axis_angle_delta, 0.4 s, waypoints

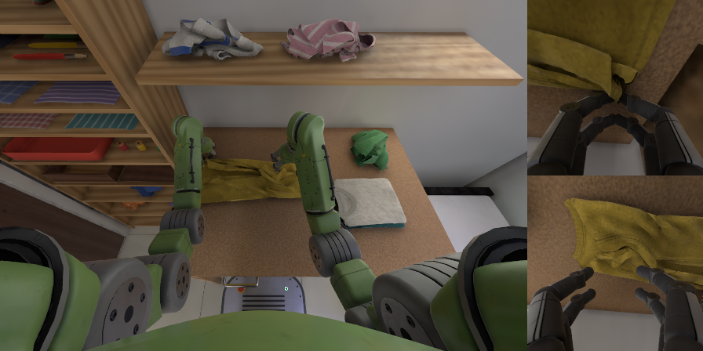R 529 -90 918, 29 6 -96, -19 98 0, 60, tips 18 -38 146, 18 38 147, -18 38 146, -18 -38 146. L 648 255 826, 35 4 -94, -12 99 -1, 0, tips 18 9 144, 18 -6 143, -18 -4 143, -18 5 143. Base. Head 0 57. Camera 104 0 1497, 54 0 -84, 0 -100 0

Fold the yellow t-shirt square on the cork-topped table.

right position: 0.0 0.1 0.0; gripper: 5.9; thumb: 0.0 0.0 0.0; middle: 0.0 0.0 0.0; ring: 0.0 0.0 0.0
left position: -0.8 0.3 1.0; rotation: 0.21 -0.98 0.00 2.1; thumb: 0.0 -2.0 -1.1; index: 0.0 2.7 -1.7; middle: 0.0 2.6 -1.6; ring: 0.0 -2.7 -1.7
base: 0.0 0.0 0.0
head: 0.3 0.0
